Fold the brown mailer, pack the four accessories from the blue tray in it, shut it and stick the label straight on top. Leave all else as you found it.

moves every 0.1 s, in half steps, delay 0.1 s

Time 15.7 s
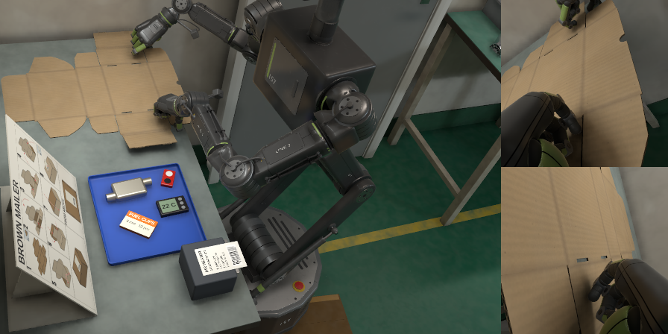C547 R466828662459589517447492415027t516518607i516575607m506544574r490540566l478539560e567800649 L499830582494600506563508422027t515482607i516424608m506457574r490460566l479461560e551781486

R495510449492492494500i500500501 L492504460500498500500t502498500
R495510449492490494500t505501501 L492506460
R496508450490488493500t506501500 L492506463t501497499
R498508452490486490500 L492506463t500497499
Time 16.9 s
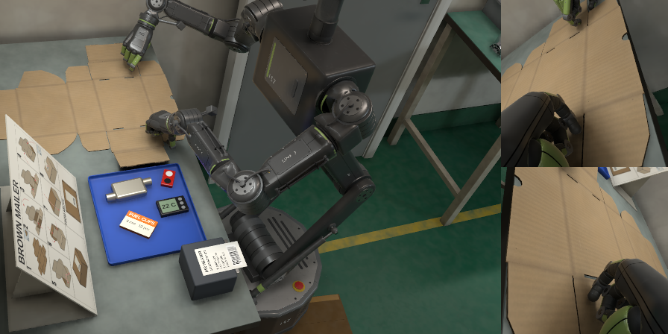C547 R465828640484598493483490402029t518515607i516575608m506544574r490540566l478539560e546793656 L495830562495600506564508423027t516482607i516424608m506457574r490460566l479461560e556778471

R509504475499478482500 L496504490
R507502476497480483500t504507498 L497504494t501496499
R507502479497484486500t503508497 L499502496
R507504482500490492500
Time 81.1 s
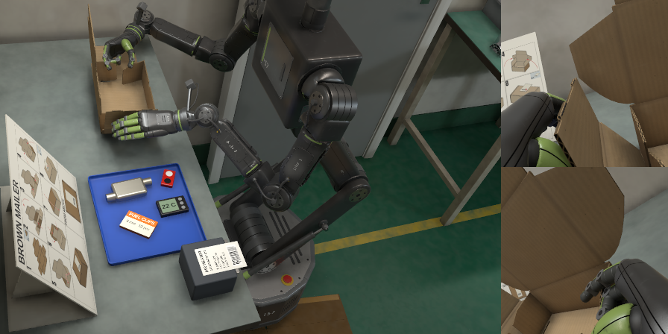C547 R456808615528521406404498472030t524517624i517580626m506543573r490540565l479540558e539808645 L474806550440579514577552537096t516508623i521394624m503394625r487393621l472395602e581814507

L494478540472514508500t501497501i500503501m501503500r500504500l500502501
L494486537479522507500
L494492534484530504500l500502501
L494496531489536503500m500501500
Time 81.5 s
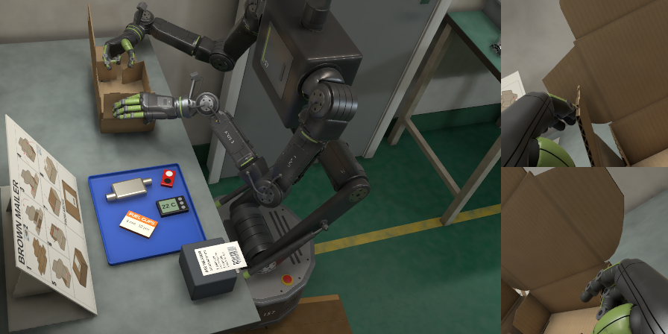C547 R456808615528521406404498472030t524517624i517580626m506543573r490540565l479540558e539808645 L473802558438578510578560515093t516505624i521397625m504397625r487397621l472397603e575812505

L494498528490538501500t500495502i500505500m500506500r500505500l500502501
L496504521492540500500t499497501l501505503
L496508516492542497500t499498500i500505500m500506500r500505500
L494510511493544496500t499495500i500502501m500501500r500503500
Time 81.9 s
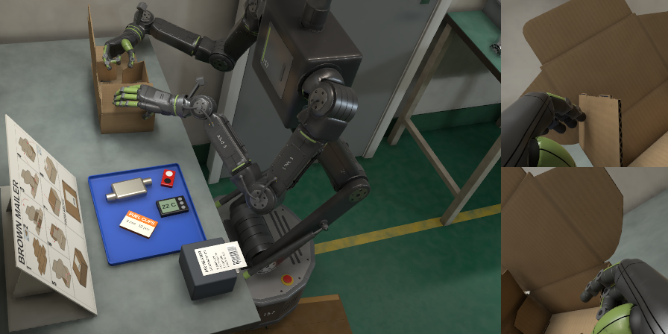C547 R456808615528521406404498472030t524517624i517580626m506543573r490540565l479540558e539808645 L472801564443579522579560487084t515502625i521402625m504403625r487402621l472401605e569807493

L493510510494544494500t500483501i500509502m500504501r500505500l500504502
L493510507493542493500t501471499i500515501m500507500r500505500l500504502
L493512507490538490500t502466496i500519501m500510500
L494514508487536487500t503474496r500502500l500502501
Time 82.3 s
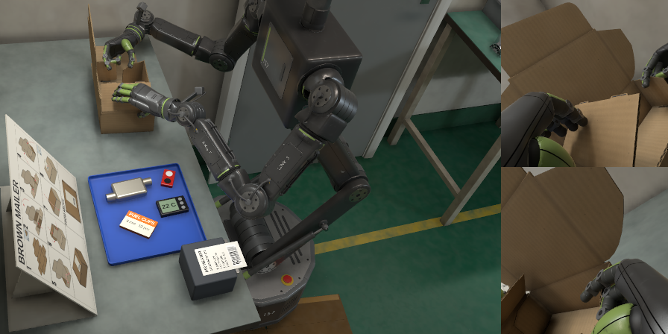C547 R456808615528521406404498472030t524517624i517580626m506543573r490540565l479540558e539808645 L471803567455584532573555459057t513483625i520413627m504410625r487407621l472406607e559794479

L493514510485536484500t504478495i500515498m500512499r500511500l500510502
L493514510485536484500t504487496i501512497m500511499r500515500l500514502
L493516513485536484500t504493498i501507498m500508499
L493518513482532484500t503501500i501499500m500501500
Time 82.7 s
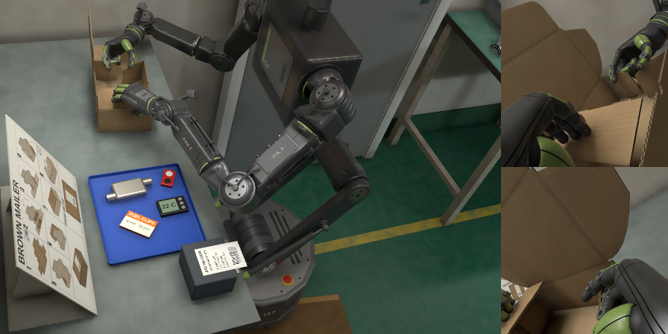C547 R456808615528521406404499471031t524516624i517581626m506543573r490540565l479540558e539808645 L471806567473591530565540436038t512477623i521426625m504422624r487421621l473419610e546776472

L494518511478530483500t503503501i500495501m500497501
L496524510472530483500
L497526508469528483500t502501500i500497500
L500524506470526484500t501496500i500502500m500504501r500502500l500505500
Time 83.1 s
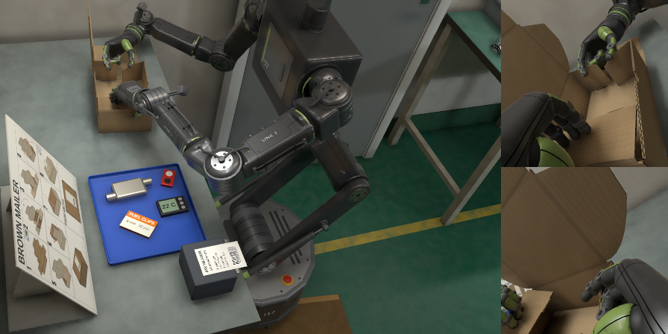C547 R456808615528521406404498472030t524516624i517580626m506543573r490540565l479540558e539808645 L470809569490598516553519417046t514482624i521421626m504419625r487422621l472420610e535762477

L501522504475526486500t501493499i500504499r500501500
L503522500482520490500m500505499
L503520497489514494500t501494499i500503499r500501500l500502500
L503522494494512497500t501493499i500503500m500504499
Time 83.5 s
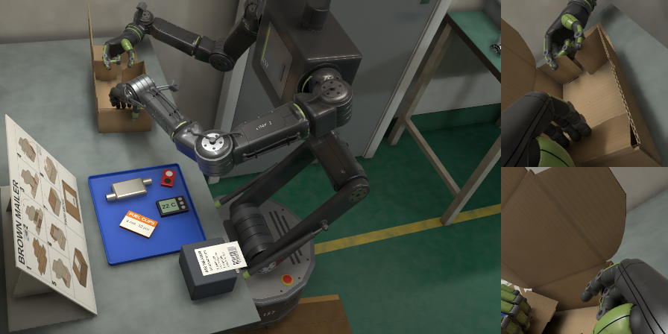C547 R456808615528521406404498472030t524516624i517580626m506543573r490540565l479540558e539808645 L470812569498600503542504409040t515479624i521425625m504423625r487423621l472425610e531760483

R506518497 L503522494497512497500t501493499
L504522496497510500500t500493499i500503500m500503500r500501500l500501500
L504522496499508501500t500492499i500504500m500504500l500502500
L507526496497508503500t500491499i500505500m500504500r500501500
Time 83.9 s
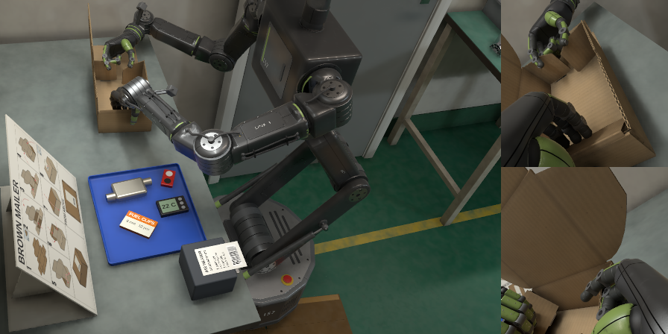C547 R456808615528521406404498471030t524516624i517580626m506543573r490540565l479540558e539808645 L471816568499600500533501406031t515474623i521428625m504426624r487425621l472427610e530762485

L509526494497506503500t501491499i500505500m500504500r500501500l500502500e486498537
L509526494499506504500t501490498i500506499m500504500r500502500l500503500
L509528494499506504500t502489497i500507498m500505499l500504500
L510530493500504503500t502488497i500508498m500505499r500502500
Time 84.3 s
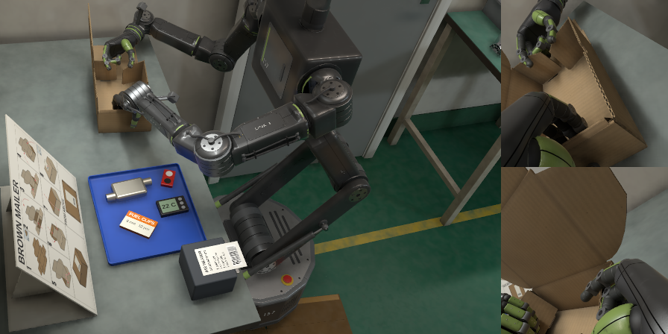C547 R456808615528521406404498471030t524516624i517580626m506543573r490540565l479540558e539808645 L472820567496600499528500404023t514469623i521431624m504430624r488426621l472430610e531763484

L510528490501502501500t502488497i500508499r500502500
L510522490503502503500t502488497i500508499m500504500r500502500l500501500
L507516490506502503500t502488497i500509499m500505500r500502500l500502500
L504512490507500501500t502488496i500510497m500505499r500502500l500503500
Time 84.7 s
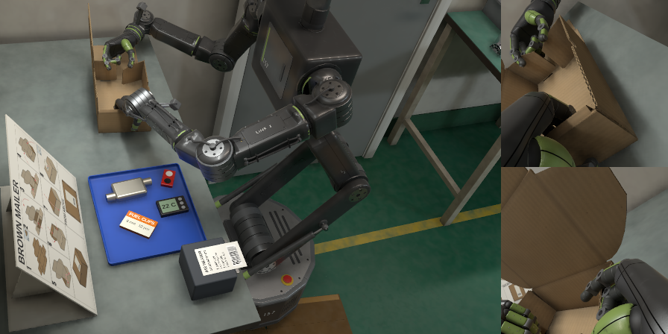C547 R456808615528521406404498471030t524516624i517580626m506543573r490540565l479540558e539808645 L473823566493600502527504404015t514464622i521434624m504433624r488429621l472432610e533765482

L504512490508500500500t502488496i500511497m500506498r500502500
L506510489510502502500t502488496i500512496m500507498r500503500l500502500
L506508489510502502500t503488496i500512496l501503499
L506508489510500502500t503489496i500513496m500507498r500503500l501504499
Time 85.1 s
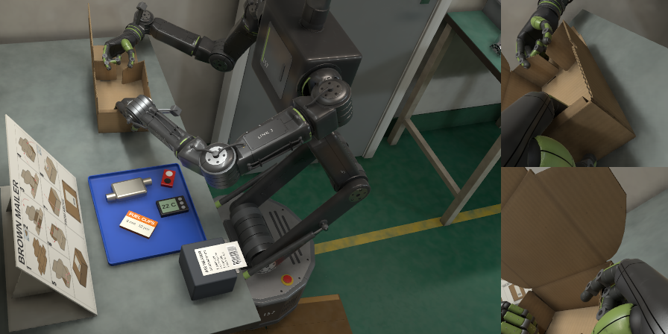C547 R456808615528521406404498471030t524516624i517580626m506543573r490540565l479540558e539808645 L473823565492599509526511404009t514460621i521436624m504435624r488432621l472434610e535768480

L506508489510500502500t503488496i499514496m501508498r500503499
L506506489510500502500i499515495
L507506487t503487495i499515495m501508497r500503500
L504506487504498501500t503485494i500516494m500509496r500502500
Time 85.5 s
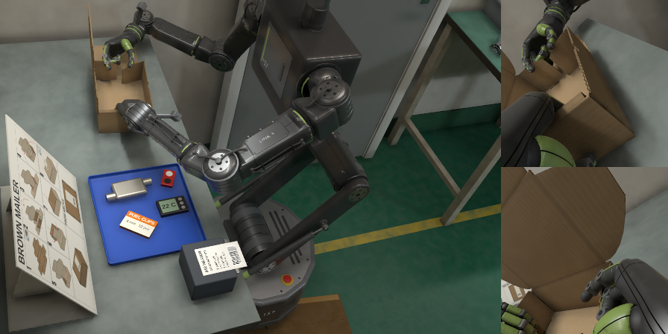C547 R455808616527521406404498472030t524516624i517580626m506543573r490540565l479540558e539808645 L474823565491599514524516404007t514459621i520437624m505436625r488434621l472434609e538771479

Lt503484494i500517494r500502500
Lt503483493r500503499
Lt503482492i499518493m500510496
L503508489503496497500t503483493i500516494
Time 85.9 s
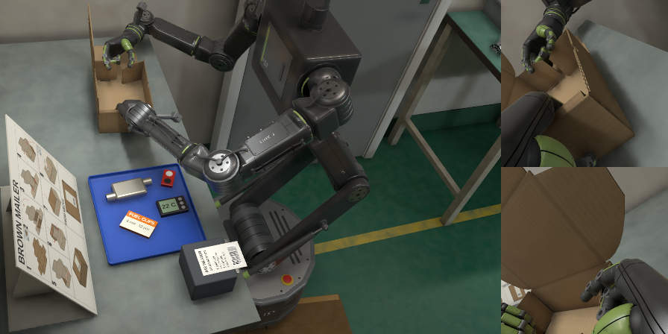C547 R455808616528521406404498472030t524516624i517580626m506543573r490540565l479540558e539808645 L474823565490598514524516404006t515458621i521438624m504437625r487435621l472434609e538771478

L502512487507498490500t503488496i500513495m501508497
L502518487513500482500t503491498i500512496m501506498r500501500
L502524487514500478500t502493498l499501500
L500532486513500473500t503494498i500510496m500504498
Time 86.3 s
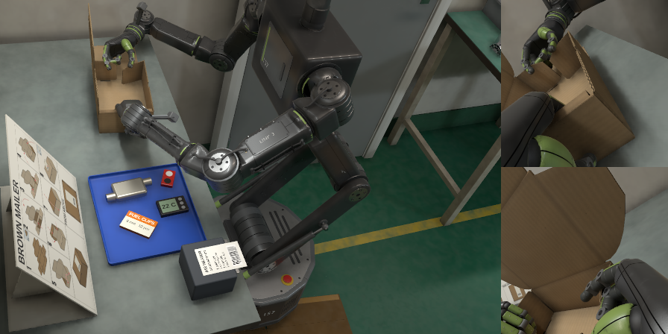C547 R456808615528521406404498472030t524517624i517580626m506544573r490540565l479540558e539808645 L474823565499598519522519404006t514460622i520439624m504439624r487437621l474435609e537773482

L502538484512498475500t503489496i500506498m500502499l499501500
L504542484510496479500t503489497i500505499
L506542483509494483500t503489496i500504499l500501500
L506544483t503490497i500503499
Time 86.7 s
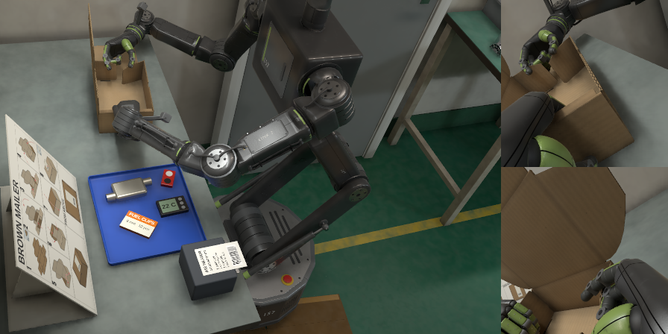C547 R456808615528521406404498472031t524517624i517581626m506544573r490540565l479540558e539808645 L474823565507597523521521404006t513462622i520441624m504440623r487437621l473434609e536773485

L506546483506492486500
Ll500501500
L506544483m500499500
hold
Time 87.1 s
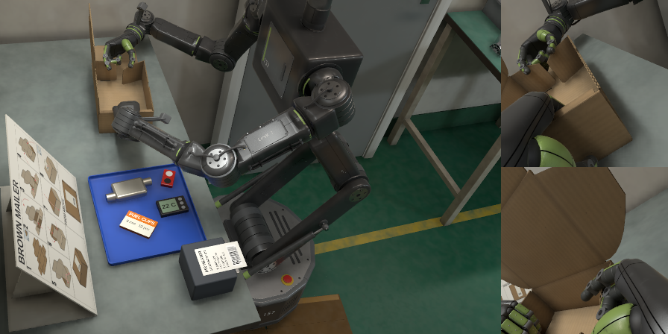C547 R456808615528521406404499471031t524517624i517581626m506544573r490540565l479540558e539808645 L474824565507597522520520404006t514462622i520442624m504440623r487437621l472433609e535774486

L506544483t502491497l500501500
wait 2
R501510499 L504538484
R500498500 L506532486
R501480499 L504528487
R501462496 L504526487
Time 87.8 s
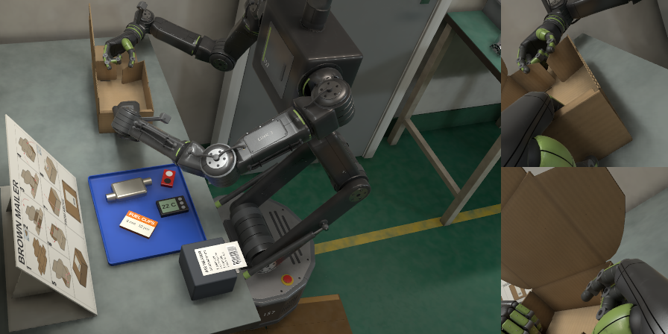C547 R456807616528521406404499471031t522517624i516581626m506543573r490540565l479540558e539808646 L474824565508597522520520404007t514462622i520442623m504440623r487437621l472433609e535774486

R503452494 L503522489
R501456493t498497501i500501500m500500501r500500501l500499501 L503520492
R500474494 Lm500501500
Rt500499500 L503520494
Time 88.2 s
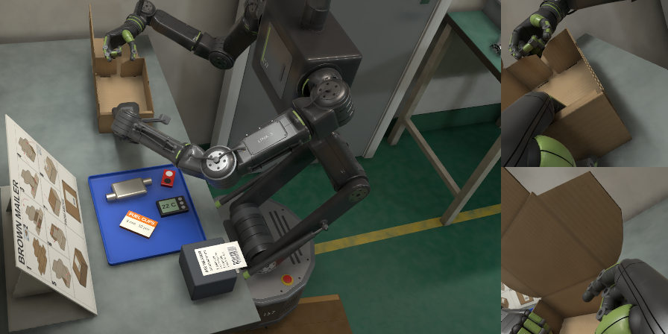C547 R456797615528521406404500471036t515511625i515582626m506543574r490540566l479539559e538807647 L474824565509597524523522405006t514461622i520441624m504439623r487437621l472434609e536775485

Rl500500501
hold
hold
hold
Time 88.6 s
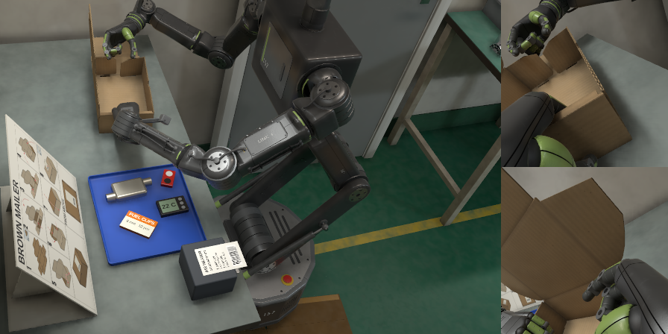C547 R456797615528521406404500471037t515511624i515582626m506543574r490540566l479539560e538807647 L474824565509597525523522405006t514461622i520441624m504440624r487437621l472434609e536775485

hold
R500504497
hold
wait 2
R500494497 L503514494
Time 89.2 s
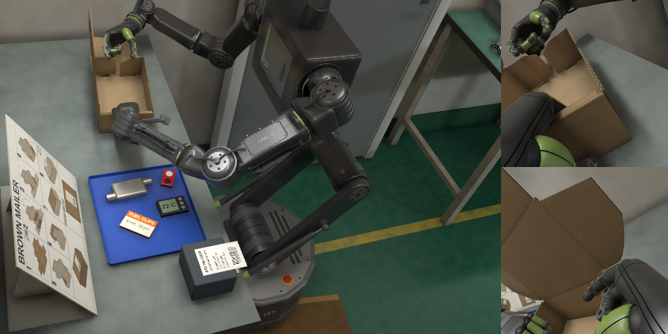C547 R456797615528521406404500471037t515511624i515582626m506543574r490540566l479539560e538807647 L474824565509597525523522405006t514461622i520441624m504440624r487437621l472434609e536775485

R500486497503498500500 L503510492
R497484497507496504500 L507508482
R497488497511494509500 L509506469501494493500t503492498i500504499
R496492499517492511500 L512506455501492493500m500502500
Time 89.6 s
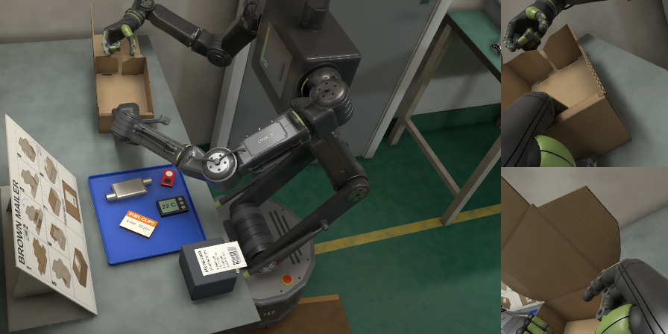C547 R455794616530526408405498469037t515511624i515582626m506543574r490540566l479539560e536805649 L475824562509596524525522406006t514461622i520440624m504439624r487437621l472434609e538775482

R494496500522490517500 L515506444503492494500
R493498501524490519500 L516506439503492494500t503491497m500504499
R493500501524488519500 L516506437503490494500t504490497e506494486
R493498501524488519500 L518506438501490496500e504492484
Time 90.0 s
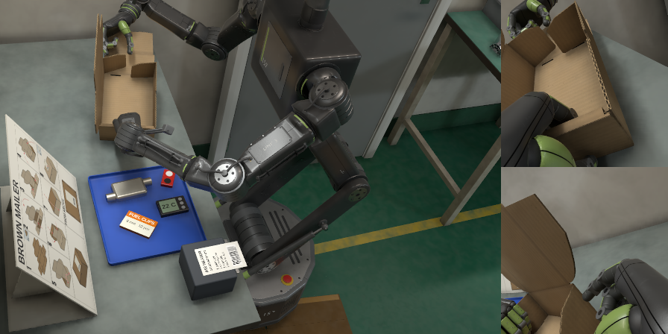C547 R453794617532544416409491461037t515511624i515582626m506543574r490540566l479539560e531801653 L478824551510596526529522407006t514461623i521441624m504439625r487436621l472434609e543775474

R492498500524488519500 L515506441500492497500l499501500e504492487
R494498500522490517500 L515508446501492496500i500506498
R496498499520492514500 L512510452501492496500m500504499
R499500499514494509500 L509512466i500505499l500501500
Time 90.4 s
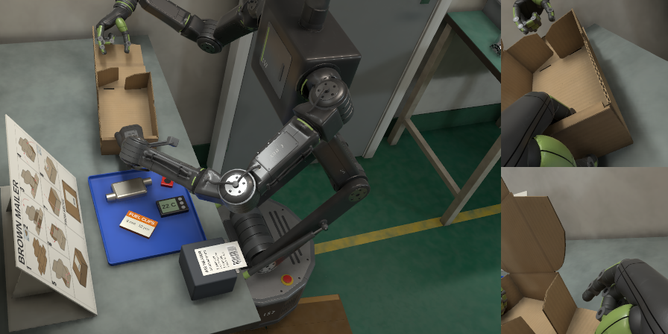C547 R451794618531561427413487452037t515511624i515582626m506543574r490540566l479539560e527798656 L480824541508596526534522408006t514460623i521441624m504439625r487436621l472434609e549775467

R500500497507496504500 L506516480t503490496m500505498
L504518487
R503502497501500501500 L503520489
hold
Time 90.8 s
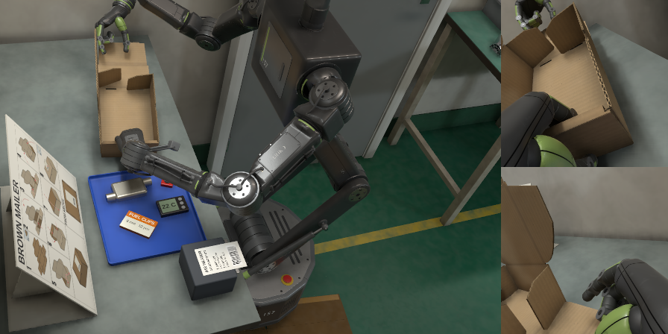C547 R451794618531564429414486450037t515511624i515582626m506543574r490540566l479539560e526797656 L481824540508596527534523409005t514460622i521441624m504438625r487435621l472433609e550775466

hold
hold
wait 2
R503500494
hold
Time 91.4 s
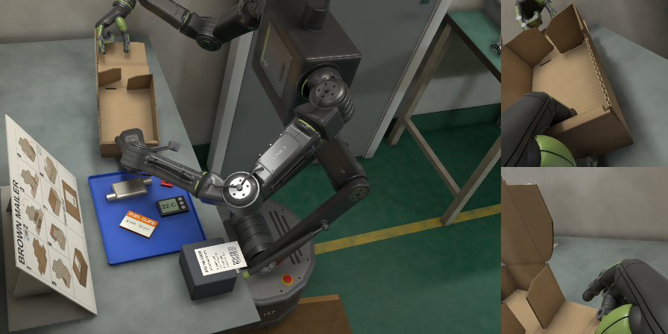C547 R451794618531564429414486450037t515511624i515582626m506543574r490540566l479539560e526797656 L481824539508596527534523409005t514460622i521441624m504438625r487435621l472433609e550775466

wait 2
R500502497 L504514490t504484494i499509497m500508497
R499502499501502501500t500494500i500506500 L504510490499496496500t505480491i499512496m500510496r501503500l501502500
R497502506503508503500t500482500i500518500 L504508490497494494500t505479491
R493504513504512504500t500478499i500522498 L504506490494492494500
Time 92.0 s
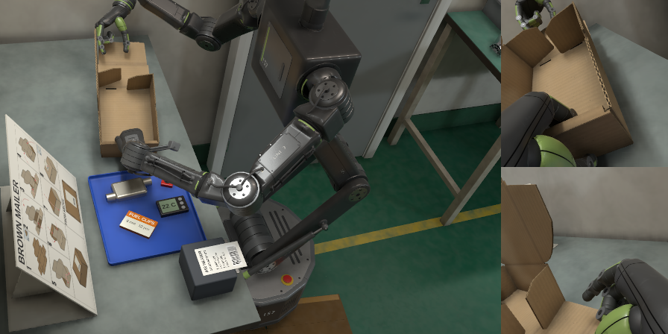C547 R451794618529564429414485451041t515508624i515586626m506543574r490540566l479539560e527797656 L481824539508596527534522409005t514459622i521441624m504438625r488435621l472433609e550775466

R487504521504516507500 L504506490493492496500r500504499
R484506527507522510500 L504506493492490494500t506478490l500502500
R483508528507524510500 L503506494492488494500
R481506527507524510500t500499500 L503506494492488494500
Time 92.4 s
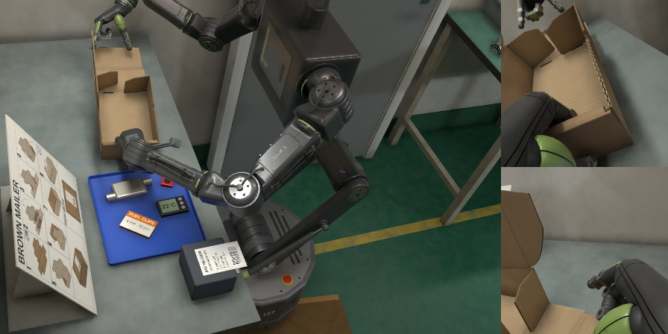C547 R447795623515568428409482463070t515488623i515603625m506543574r490540566l479539560e530799657 L481824539509597522539517410004t514460623i520442624m504439624r488436621l472434610e550773464

R481506527507522510500 L504506493492488494500
R481508527507522510500 L503506494492490494500
R481508527507524510500 L503506494492490494500
R481508527507524510500 L503506494492488494500l500502500
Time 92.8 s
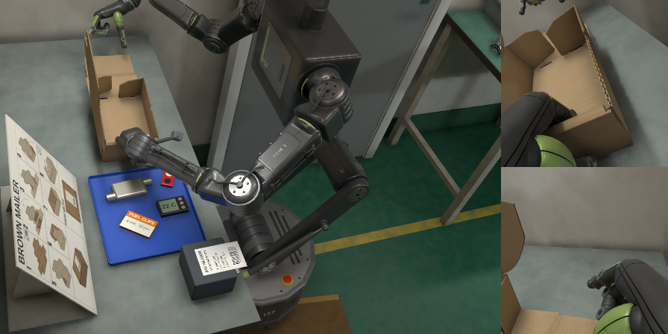C547 R441797630498571430405476478071t515488623i515603625m506543574r490540566l479539560e534800657 L481824538510598516545510411004t514460623i520442625m504439624r488437621l472434610e549770463

R484510527506524509500 L503508494492490494500
R488514525503524509500 L503510494493492496500
R494520525500524508500 L503512494
R497524525499524507500 L503516494500494497500
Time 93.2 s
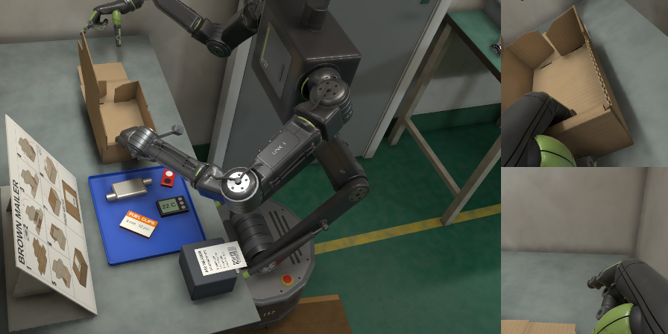C547 R437799637481572433405470495071t515488623i515603625m506543574r490540566l479539560e538804655 L481824538511599510549504413004t514460623i520442624m504439624r488437621l472435610e548768463

R500520520500520506500 Ll500503499
R501516513499514504500 L504518493
R501508504
R501504499500502500500
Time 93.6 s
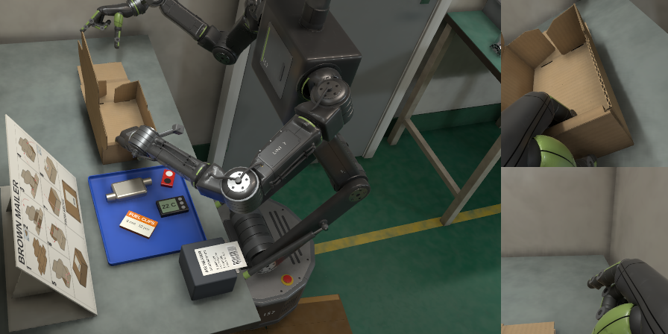C547 R436803641469570435406466508071t515488623i515603625m506543574r490540566l479539560e542806652 L481824538510599510550504414004t514460623i520442624m504440624r488437621l472435609e548768463

hold
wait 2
Ri501503499m500500504r500500501
Ri503503499m499503521r500498512l501499504
Ri505503499m498524542r498512541l501500525
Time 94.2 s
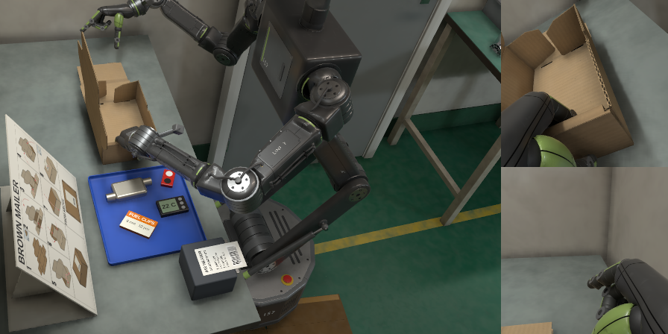C547 R436803641469570435406466508071t515488623i515603625m506543577r490540567l479539560e542806652 L481824538510599510550504414004t514460623i520442624m504440624r488437621l472435609e548768463

Ri505503500m498555545r496539553l497524546
Rm499553529r497565541l492558540
Rm500539509r500549517l492563517
Rm500518500r501525501l497539498
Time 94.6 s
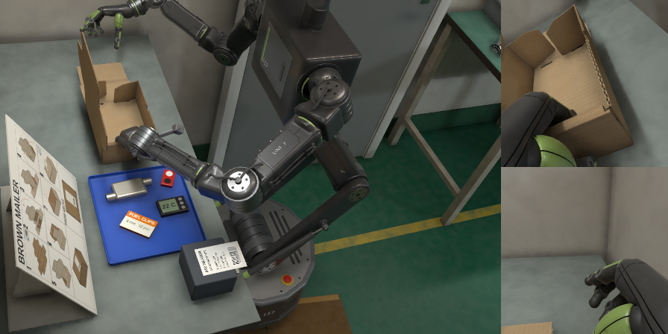C547 R436803641469570435406466508096t515488623i521605624m504595626r486587624l474576610e542806652 L481824538510599510550504414004t514460623i520442624m504440624r488437621l472435609e548768463

Rr501512498l500515494
Rl500506497
hold
hold
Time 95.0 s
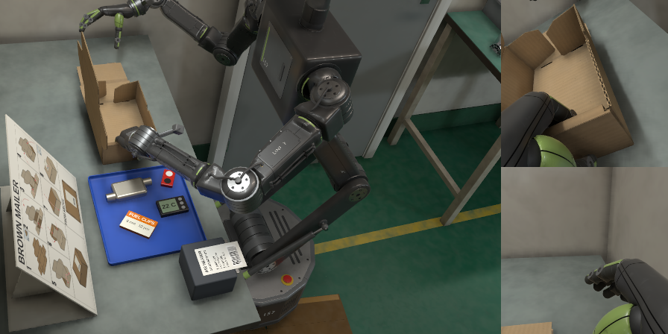C547 R436803641469570435406466508096t515488623i521606624m504606625r488606622l472603603e542806652 L481824538510599510550504414004t514460623i520442624m504440624r488437621l472435609e548768463

R494530491501498499500 Lt507477489m501509496l500502500
R489560489501496499500 L504518493503498497500
R492570489
R499562487 L504518493503496497500
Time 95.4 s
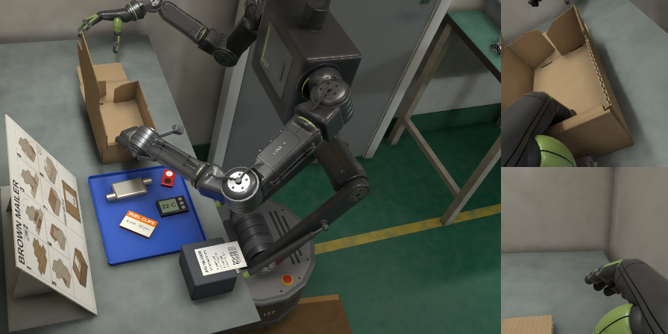C547 R434811641470570435406466506096t515488623i521606624m504607625r488606622l472604602e542807649 L481824538510599511550505413004t515460623i521442624m505440624r488437621l472435609e548769463

R506546477 L504518493503496497500
R513528465e499506482
R519514454 L504518493500496494500
R520506446 L503518494496496493500
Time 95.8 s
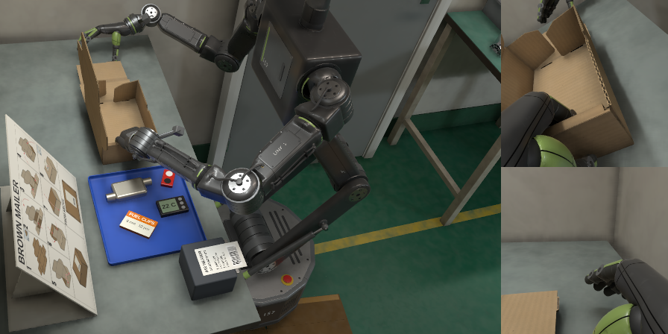C547 R435819636470570435406466507096t514488623i521606624m504607625r488606622l472604602e545810644 L481824538509599512550506414004t515460623i521442624m505440624r488437621l472435609e549769463

R520504441501496499500 L503520497493498493500e462486532
R519502442503492497500 L503520497490498493500
R518504441503488494500t502499500 L504522496492496491500
R516504442504486493500 L504522496494496494500
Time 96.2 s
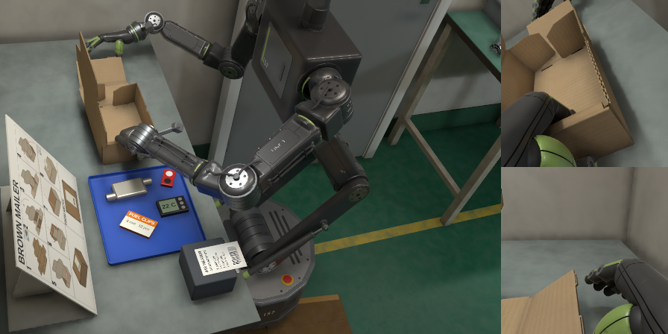C547 R439819627472571435406467504096t514488623i521606624m504607625r488606622l472604602e548812641 L481824538511599506550500413004t515461623i521443624m505440624r488437621l472435609e546766464

R512500452503488494500 L504522496496496493500
R509500460504490496500t501500500 L504522496496498493500t503478490m500506498l501503500
R504500476503494497500
hold
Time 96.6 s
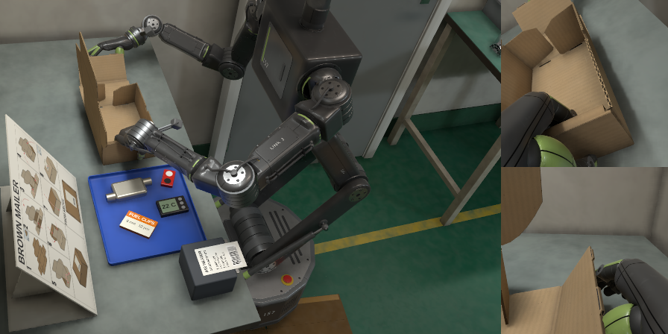C547 R442819617482573434405471494096t516487623i521606624m504607625r488606622l472604602e547812641 L481824538513599503550496414004t514461623i521443624m505440624r488437621l472436610e545765465

R501502496
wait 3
Rt500501500
hold
R502498487503496500500
R503492472506488500500
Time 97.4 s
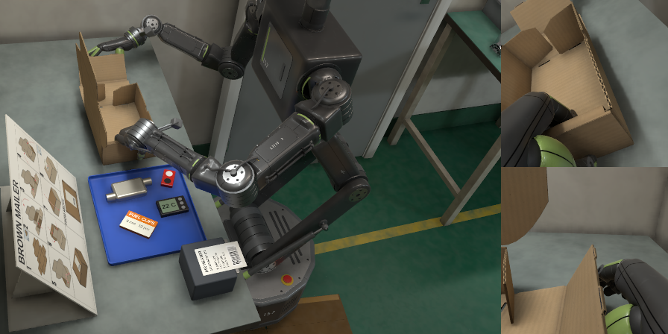C547 R442819616483573434405471492096t515489623i521606624m504607625r488606622l472604602e546811641 L481824538513599503550496414004t514461623i521443624m505440624r488437621l472436610e545765465

R506480460511490503500t501499500
R512470461515498510500
R517460461520504520500t504500500
R520456463522510529500t505501500
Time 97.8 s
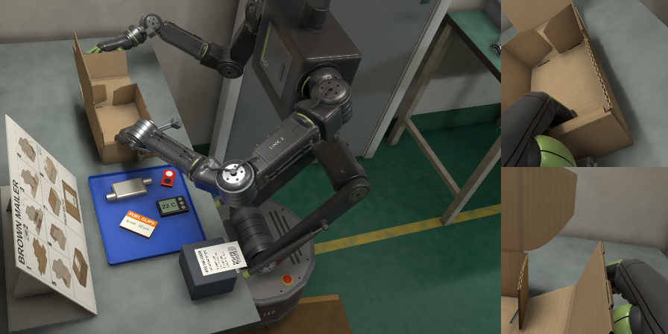C547 R444812610479578442408465486096t513488623i521606624m504607625r488606622l472604602e547812640 L481824538513599503550496414004t514461623i521443624m505440624r488437621l472436610e545765465

R523458463522510531500t504501500e533510479
R523464461521504530500t503501500
R523470458520496528500
R523474458517492526500t502501500
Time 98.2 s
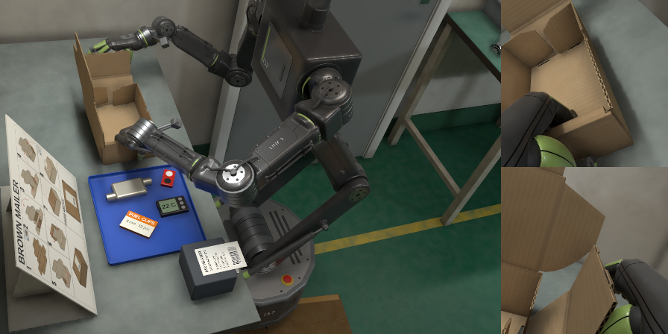C547 R448803603459579454417447482096t516490623i521606624m504607625r488606622l472604602e554814634 L481824538513599503550496414004t514461623i521443624m505440624r488437621l472436610e545765465

R522480459515484521500t502505501i500497501m500496500r500497500l500498501
R519488459513474516500 L504522493
R519494462510466510500
R516496465508462509500i500498501
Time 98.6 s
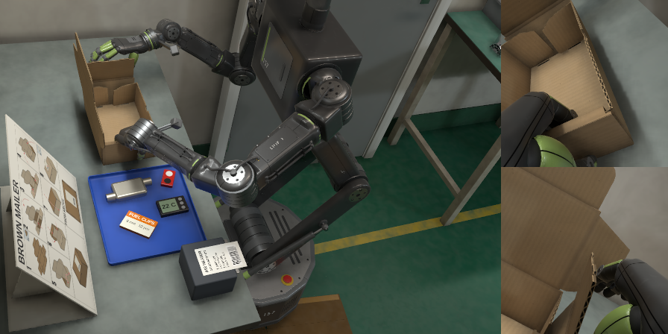C547 R452800596457578454430439463094t517495624i521604625m504603625r488604622l472602603e554813640 L481824538513599503550496414004t514461623i521443624m505440624r488437621l472436610e544765465

R514498469508460506500t498504502i500492501m500495500r500496500l500495503e468472570
R509504475508460503500t498503501i500493501
R504506479508458500500i501495500m500495500
R503508480507456499500t499504500i501499500m500499500r500496500
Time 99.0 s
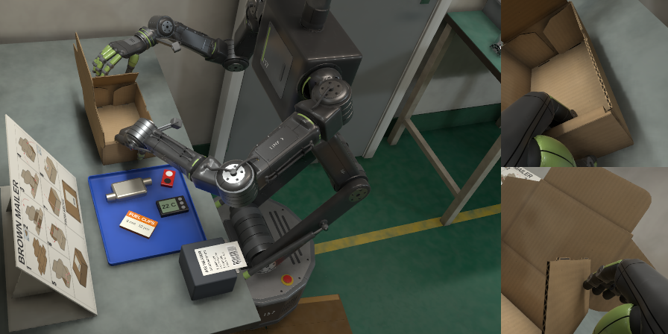C547 R455800591469580448446440440085t516498625i520597626m504598625r488600622l472597606e546807651 L481824538513599503550496414004t514461623i521443624m505440624r488437621l472436610e544765465

R504508482510456499500t500515501i501494501m500497500r500494500l501498501
R504510484513460499500t501528500i500486502m500493500r500494500l501497501
R502510484517462497500t502535496i500481501m500489500
R502512484520464497500t502525497i500485501m500492500r500497500l500498501
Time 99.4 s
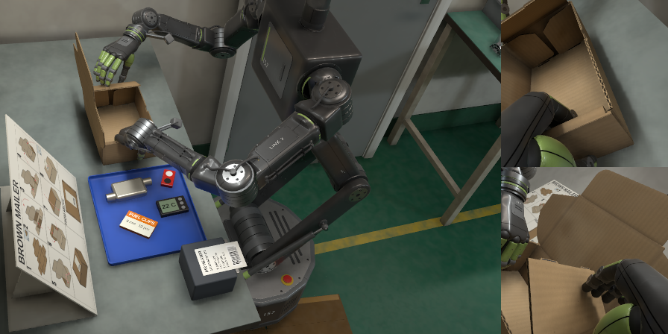C547 R456802589485585449467447422059t514516626i520588627m504591625r488594622l473594607e533801655 L481824538513599502550495414004t514461623i521443624m505440624r488437621l472436610e545765465

R502514482521464496500t503517496i501488499m500492500r500493500l500494502
R503516480523464495500t503513496i501488497m500489499r499485500l500486502
R502516479524466496500t503506498i501493498m500492499l500487501
R503516480527468499500t503501500i500500499m500497500
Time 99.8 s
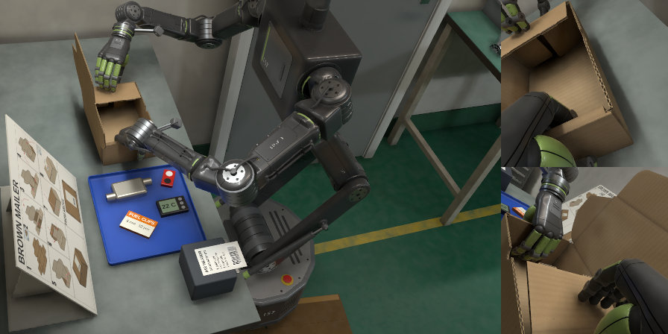C547 R456804588498592462489462408041t513521624i521575625m504579625r487581622l473581609e520794655 L481824538514599503550495414004t514461623i520443624m505441624r488438621l473437610e545765465

R503514483521476499500
hold
R502512490504498499500
R503510492t501501499i500502500m500502500
